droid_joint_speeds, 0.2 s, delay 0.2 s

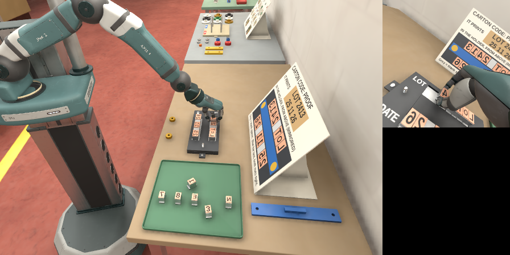R joints -84 58 87 -3 14, 103 667 51, -14 6 -99, 29 96 2, 10, tips 15 30 125, 15 66 126, 6 44 70. Torso joints 765. Base. Camera 885 461 671, -77 11 -63, 18 98 -5

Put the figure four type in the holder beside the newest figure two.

[0.01, 0.03, -0.11, 0.21, -0.09, 1.00, 0.000, 0.000, 0.000, 0.000, 0.000, 0.000, 0.000, 0.000, 0.000, 0.000, 0.000, 0.000, 0.00]
